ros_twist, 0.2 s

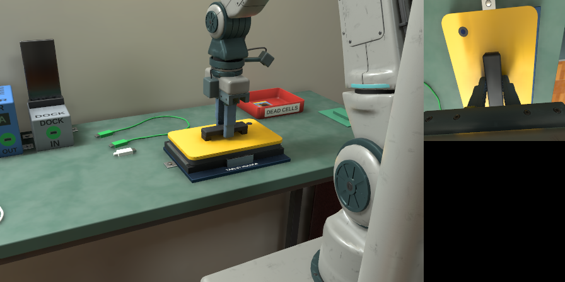R 470 15 61, 1 0 -100, -100 2 -1, 25. Base. Camera -265 424 409, 81 -42 -41, -45 -89 1

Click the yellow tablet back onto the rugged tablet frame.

twist: {linear: {x: 0.000, y: 0.000, z: -0.011}, angular: {x: 0.00, y: 0.00, z: 0.00}}
gripper: {position: 0.000}
cmd_vel: {linear: {x: 0.000, y: 0.000}, angular: {z: 0.00}}
